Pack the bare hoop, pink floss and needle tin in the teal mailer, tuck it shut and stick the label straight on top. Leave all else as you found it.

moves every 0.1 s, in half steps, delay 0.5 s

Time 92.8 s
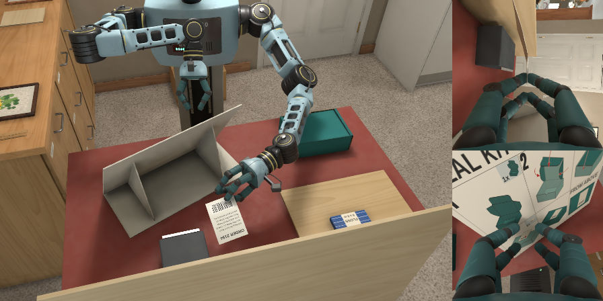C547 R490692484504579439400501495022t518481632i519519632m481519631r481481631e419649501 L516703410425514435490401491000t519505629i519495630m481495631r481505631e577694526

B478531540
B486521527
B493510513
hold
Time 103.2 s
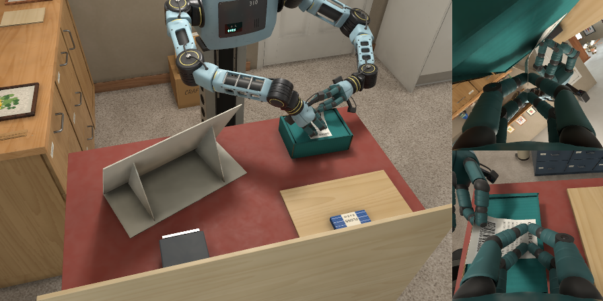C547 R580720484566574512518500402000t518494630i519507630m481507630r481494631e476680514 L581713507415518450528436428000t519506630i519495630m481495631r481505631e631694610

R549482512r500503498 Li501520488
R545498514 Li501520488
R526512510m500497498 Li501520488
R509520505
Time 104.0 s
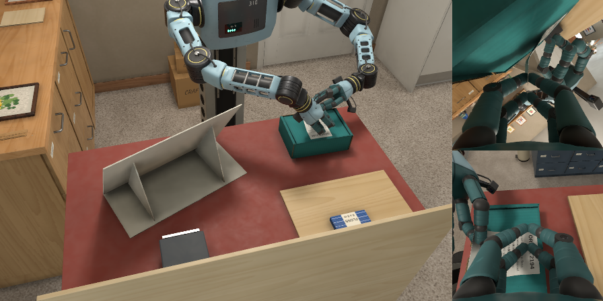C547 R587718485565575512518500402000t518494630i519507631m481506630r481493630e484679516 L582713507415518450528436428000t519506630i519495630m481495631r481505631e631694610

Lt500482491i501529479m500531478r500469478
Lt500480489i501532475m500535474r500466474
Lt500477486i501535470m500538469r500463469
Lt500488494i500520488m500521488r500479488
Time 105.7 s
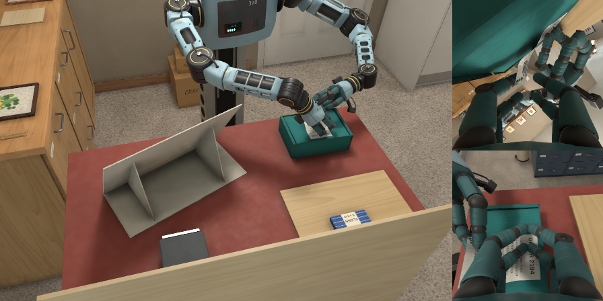C547 R588720485566574511517500402000t518494630i519507630m481507629r481494630e484680516 L581713506415518450528436429015t519516631i519484630m481485631r481515631e631694610

L511484539i500503500
L529478548
L545472547494504489500
L557466539487508470500
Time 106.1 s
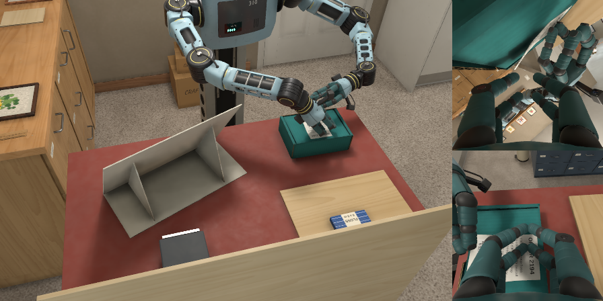C547 R588720485566574511517499402000t518494630i519507630m481506629r481493630e484680516 L581712510415518450528436429019t519516631i519481631m481485631r481515631e632692614

L563462526480512455500
L568460517476514445500
Ri500496499 L569458510474514442500
L571458510474514442500
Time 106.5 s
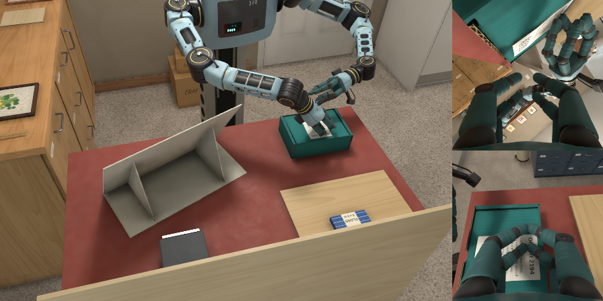C547 R588720485566574511517499402000t518494630i519507630m481506629r481493630e484680516 L583710517416519450529436429015t519516631i519484631m481485631r481515631e635689621

L569458510474514442500
L571458510474512442500
L569458510474512442500
L569458510474512442500
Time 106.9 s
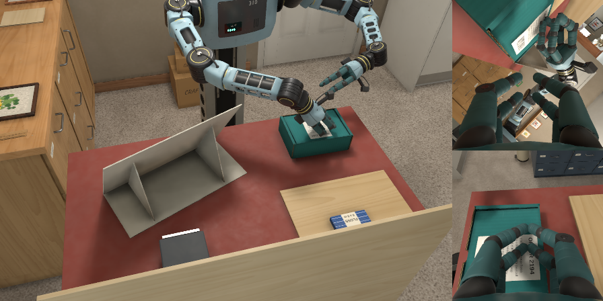C547 R588720485566574511517499402000t518494630i519507630m481506629r481493630e484680516 L594704521419534452507424436015t519516631i519485631m481485631r481515631e636682624

L556466508479510451500
L535478504
L514490502496504487500
hold
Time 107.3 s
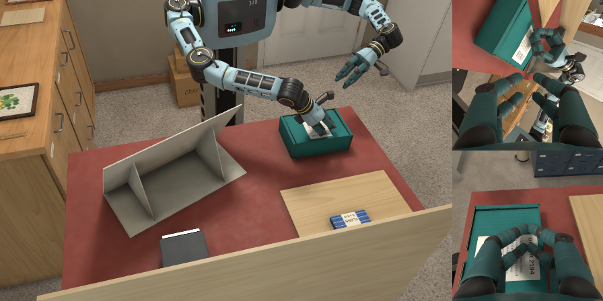C547 R588720485566574511517499402000t518494630i519507630m481506629r481493630e484680516 L607697523430552451475418449015t519516631i519485631m481485631r481516631e637677626

L498500500500500498500
hold
hold
R496498503t500501499m500499499
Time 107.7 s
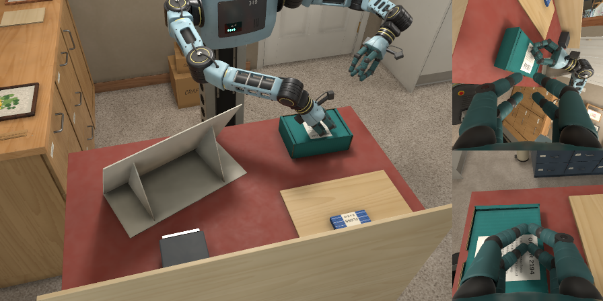C547 R588720485566574511517499402000t518494630i519507630m481506629r481493630e484680516 L616693524442562448452422460015t519516631i519485631m481485631r481516631e637675627

R496486503t500497500i500501500m500503501r500498501
R496478513t500489500i500509500m500510501r500490501
R492474526t500485501i500515501m500515502r500485502
R489482542500498498500r500487501
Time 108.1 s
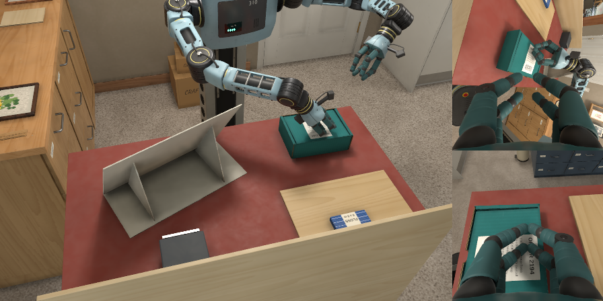C547 R588720485566574511517499402000t518494630i519507630m481506629r481493630e484680516 L616693524443563448451422460015t519516631i519485631m481485631r481516631e637675627

R487490555t500494500i500507500m500507500r500493500
R487498565t500499500i500502500m500502500e468498489
R489504565e470496491
R490520546t500501500m500499500r500501500
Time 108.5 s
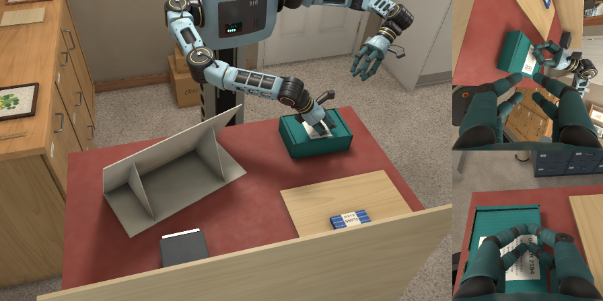C547 R588718486566575512517500402007t518488631i519511631m481512630r481489630e483679516 L616693524443563448451422460015t519516631i519485631m481485631r481516631e637675627

R494532525502498500500i500499500
R496530511
R496514503
R496492503t500501500i500499500m500499500r500501500
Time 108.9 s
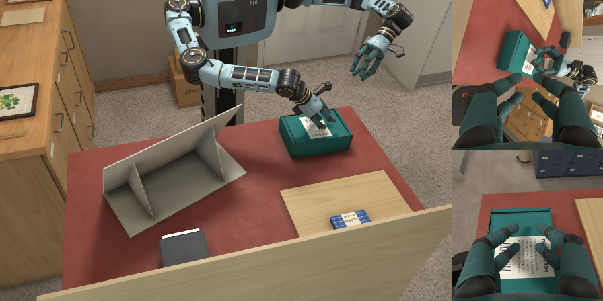C547 R586717495566574511518499402025t518479631i519521631m481521631r481479631e476678514 L616693524443563448451422460015t519516631i519485631m481485631r481516631e637674627

R490476500
R462474492
R433482487500500500500
R435508489
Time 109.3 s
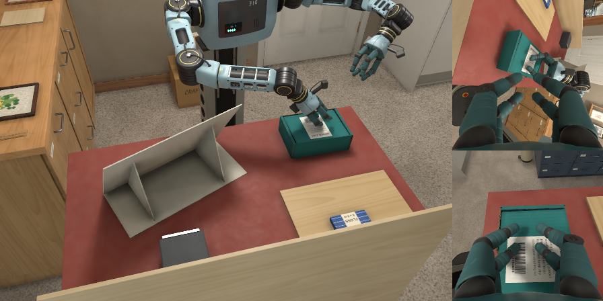C547 R586720499566574512519499402024t518480631i519520631m481520631r481480631e475680514 L616693524443563448451422460015t519516631i519485631m481485631r481516631e637674627

R458530493
R484532499
hold
hold
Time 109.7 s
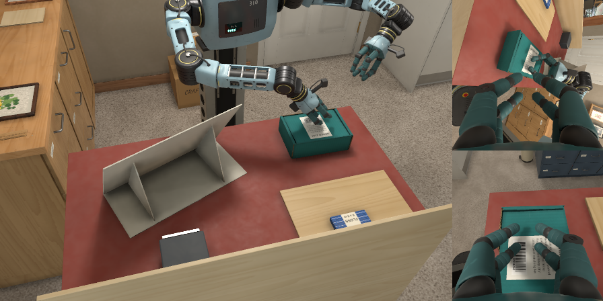C547 R583718499566574512519500402022t518481631i519519631m481519631r481481631e470678513 L616693524442563448451422460015t519516631i519485631m481485631r481516631e637675627

Rm500501501
hold
hold
R498484500t500494500i500506500m500508502r500493500 Lt500506500i500494500m500494500r500506500
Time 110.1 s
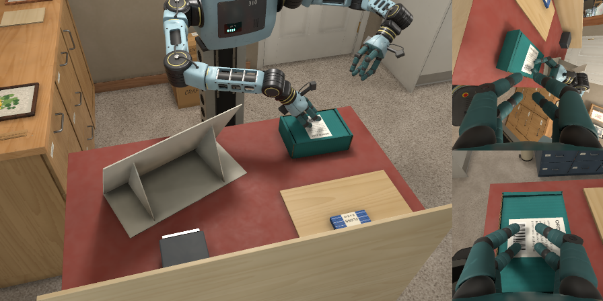C547 R576720497566574512519499402022t518481631i519519631m481518630r481481631e466680512 L616693524443563448451422460015t519516631i519485631m481485631r481516631e637674627

R496458501t500486500i500514500m500517501r500483500 Lt500517500i500482500m500482500r500518500
R486432500502508502500m500520501r500486500
R470418505501514506500m500510500r500492500 Lt500511500
R449410511500526510500m500502500
R431408512500536514500
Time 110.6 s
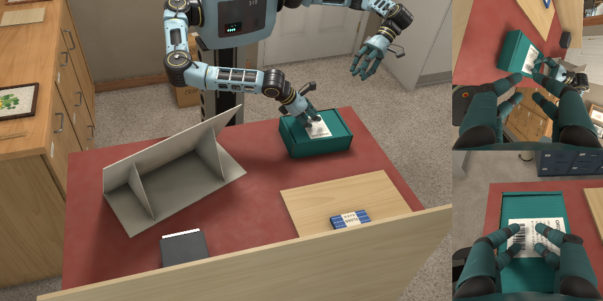C547 R576720497566574512519499402023t518481631i519519631m481519630r481481631e466680512 L616693524443563448451422460015t519516631i519484631m481484631r481516631e637675627

R421406512501542516500
R421412512501542516500
R441438508500530512500
R467466506
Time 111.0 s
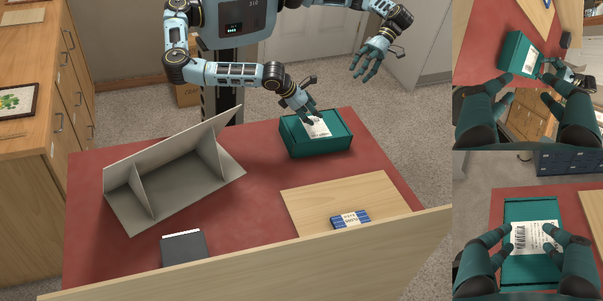C547 R574710497565575509514500401049t518467631i519532631m481535632r481467631e462673511 L616693524442563448451422460048t519532631i519468631m481468631r481532631e637674627

hold
R496496501500502502500
hold
hold
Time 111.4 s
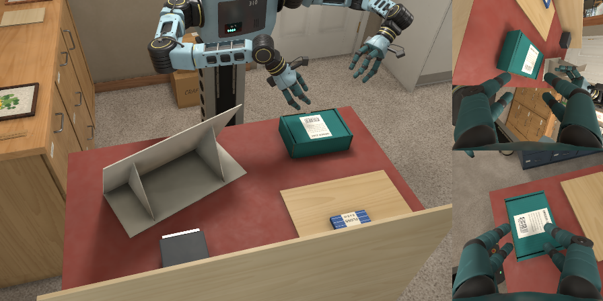C547 R562695499559580495491500400050t518467631i519533631m481534632r481467631e453663511 L616693524442563448451422460050t519533631i519467631m481467631r481533631e637675627

hold
hold
hold
hold
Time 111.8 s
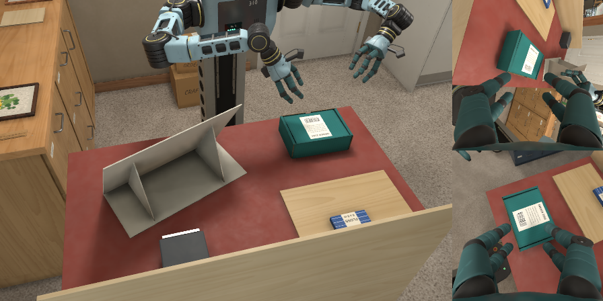C547 R559693499557582492486500401050t518467631i519533631m481534632r481467631e453662512 L616693524443563448451422460050t519533631i519467631m481467631r481533631e637675627

hold
hold
hold
hold
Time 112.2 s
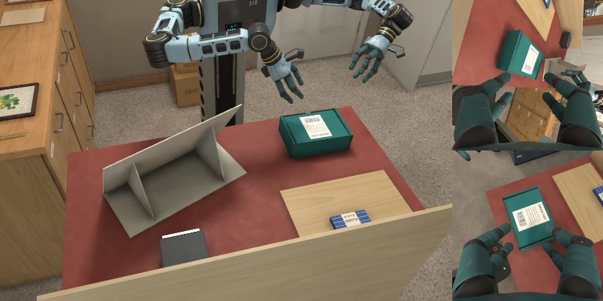C547 R559693499557582492486500401050t518467631i519533631m481534632r481467631e453662512 L616693524443563448451422460050t519533631i519467631m481467631r481533631e637675627

hold
hold
hold
hold
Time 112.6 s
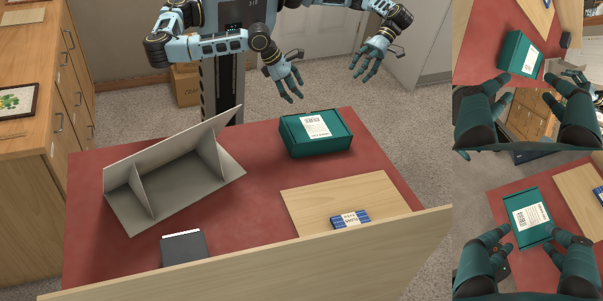C547 R559693499557582492486500401050t518467631i519533631m481534632r481467631e453662512 L616693524443563448451422460050t519533631i519467631m481467631r481533631e637675627

done
